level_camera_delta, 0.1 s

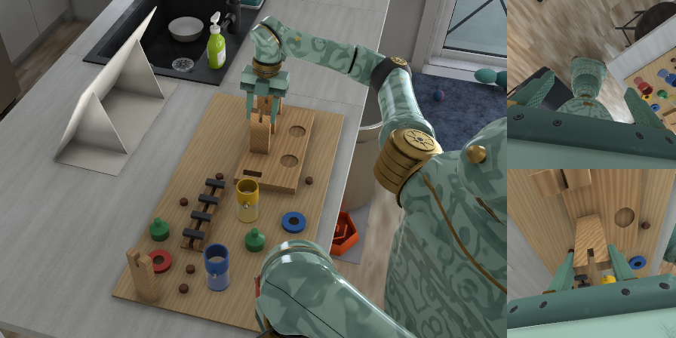R 23 906 1074, -8 98 -17, 97 4 -23, 50. L 47 686 306, 0 100 0, -40 0 92, 110. Base. Camera 1983, 0 71 70, 100 0 0

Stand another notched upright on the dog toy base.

R498505510491500498486 L500500500 B500500500
